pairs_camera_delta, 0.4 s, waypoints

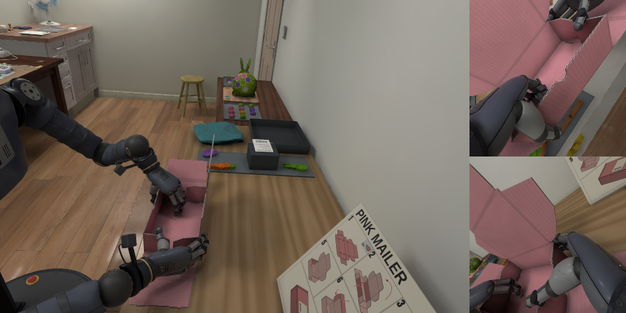R -143 213 784, 1 -31 95, 99 13 3, 96, tips 21 -15 122, 21 109 122, 4 110 124, -12 110 120, -28 106 101. L -225 169 944, -6 87 49, -92 -24 32, 65, tips 15 -6 124, 21 -87 125, 4 -86 124, -12 -83 122, -28 -85 110. Base. Camera 1428, 8 -86 -50

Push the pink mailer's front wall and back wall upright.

R: position x=+1 y=+3 z=+3 rotation rx=-0.1 ry=-0.1 rz=+0.0 thumb thumb_x=-11 thumb_y=+0 thumb_z=-2 index index_x=+0 index_y=-2 index_z=+1 middle middle_x=+0 middle_y=+0 middle_z=+0 ring ring_x=+0 ring_y=+0 ring_z=+0 little little_x=+0 little_y=+2 little_z=+0 | L: position x=-5 y=+4 z=+5 rotation rx=+1.0 ry=-1.2 rz=+2.1 grip=+8 thumb thumb_x=+0 thumb_y=+2 thumb_z=+0 index index_x=+0 index_y=-6 index_z=+0 middle middle_x=+0 middle_y=-6 middle_z=+1 ring ring_x=+0 ring_y=-8 ring_z=+0 little little_x=+0 little_y=-6 little_z=-1 | base forward=+0 left=+0 turn_left=+0.0
